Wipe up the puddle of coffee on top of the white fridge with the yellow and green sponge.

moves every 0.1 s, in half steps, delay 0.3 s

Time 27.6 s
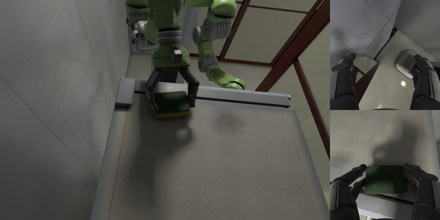C558 R513609325512574434402500482081t518451647i518548647m482549647r482451646e495624412 L576738385465591479445498584126t518574647i518426647m482426647r482574647e580712466

R498502501
hold
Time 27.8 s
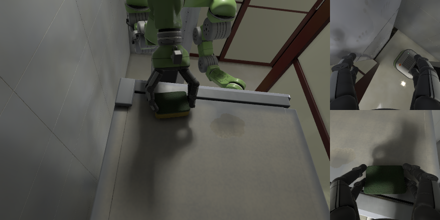C558 R513610325512574434402500482081t518451647i518548647m482549647r482451647e495624412 L576738385465591479445498584126t518574647i518426647m482426647r482574647e580712466

hold
hold
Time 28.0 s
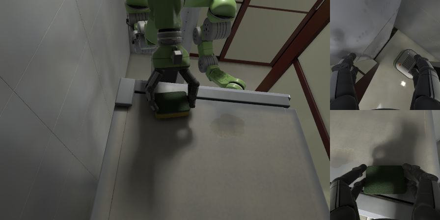C558 R513610325512574434402500482081t518451647i518548647m482549647r482451647e495624412 L576738385465591479445498584126t518574647i518426647m482426647r482574647e580712466

Rt500495500i500506500m500501500r500499501
Rt500492500i500509500m500506501r500494501
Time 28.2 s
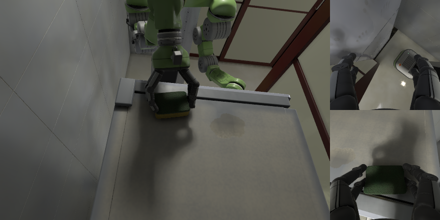C558 R513610325512574434402500482081t518451647i518548647m482549647r482451646e495624412 L576738385465591479445498584126t518574647i518426647m482426647r482574647e580712466

Rm500507501r500493501
Rt500496500m500506500r500494500
